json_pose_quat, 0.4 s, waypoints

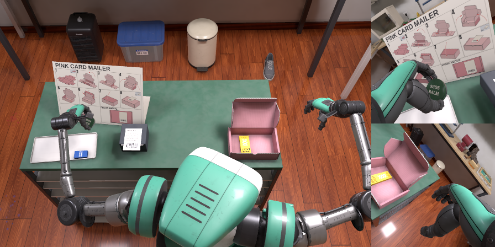R 562 -337 1081, -1 0 -100, 81 59 -1, 75, tips 15 1 124, 21 92 126, 4 92 126, -13 93 122, -28 94 108. L 421 606 998, 16 -14 -98, -93 -36 -10, 51, tips 15 -9 124, 23 -74 126, 6 -76 126, -10 -42 56, -22 -42 51. Base. Camera -303 -19 2237, 53 14 -83, 21 -98 -2
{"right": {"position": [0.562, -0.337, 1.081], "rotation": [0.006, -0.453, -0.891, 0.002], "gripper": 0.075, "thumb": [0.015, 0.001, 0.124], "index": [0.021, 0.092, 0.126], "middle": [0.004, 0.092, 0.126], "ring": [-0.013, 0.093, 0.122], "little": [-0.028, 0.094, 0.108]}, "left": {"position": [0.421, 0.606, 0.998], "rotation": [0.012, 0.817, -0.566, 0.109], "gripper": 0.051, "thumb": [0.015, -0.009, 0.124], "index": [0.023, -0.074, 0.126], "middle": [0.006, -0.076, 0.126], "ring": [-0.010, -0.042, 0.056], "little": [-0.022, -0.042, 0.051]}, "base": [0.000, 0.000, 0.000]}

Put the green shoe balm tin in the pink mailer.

{"right": {"position": [0.562, -0.337, 1.082]}, "left": {"position": [0.488, 0.472, 1.004], "rotation": [0.021, 0.680, -0.710, 0.180], "gripper": 0.037, "thumb": [0.015, -0.021, 0.124], "index": [0.023, -0.068, 0.125], "middle": [0.006, -0.070, 0.124], "ring": [-0.011, -0.042, 0.056], "little": [-0.021, -0.041, 0.051]}}
